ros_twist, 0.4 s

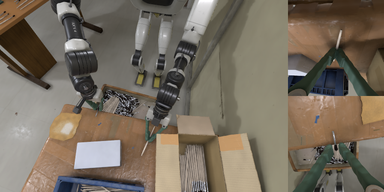R 747 -170 19, 3 0 -100, 1 -100 0, 15. L 847 122 20, 55 -15 -82, 26 97 0, 0. Camera 1001 111 739, -46 -7 -89, -20 98 2

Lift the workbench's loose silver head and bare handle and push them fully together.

right_twist: {linear: {x: -0.021, y: 0.002, z: -0.026}, angular: {x: 0.00, y: 0.04, z: 0.00}}
right_gripper: {position: 0.018}
left_twist: {linear: {x: 0.000, y: 0.000, z: 0.000}, angular: {x: 0.00, y: 0.00, z: 0.00}}
left_gripper: {position: 0.000}
